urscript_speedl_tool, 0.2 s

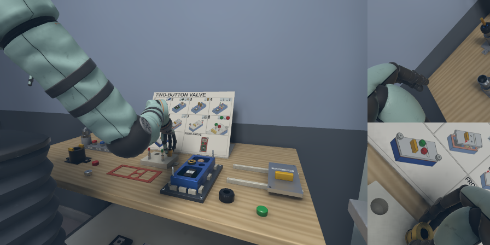R -69 275 766, 0 100 0, 40 0 91, 21, tips 13 20 104, 18 53 106, 3 54 105. L -637 -7 903, 0 100 0, -41 0 -91, 81, tips 13 10 103, 18 -89 104, 3 -90 105. Base. Camera 321, -1 21 98, 100 3 0

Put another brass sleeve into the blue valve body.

speedl(in_tool([0.002, 0.001, -0.046, 0.00, 0.00, 0.00]), a=5) # right
rq_move(235) # right
set_thumb([0.000, 0.010, -0.003]) # right
set_index([0.001, -0.006, -0.002]) # right
set_middle([0.000, -0.005, 0.001]) # right
speedl(in_tool([0.000, 0.000, 0.000, 0.00, 0.00, 0.00]), a=5) # left
rq_move(0) # left
set_thumb([0.000, 0.000, 0.000]) # left
set_index([0.000, 0.000, 0.000]) # left
set_middle([0.000, 0.000, 0.000]) # left
set_base([0.000, 0.000, 0.00])
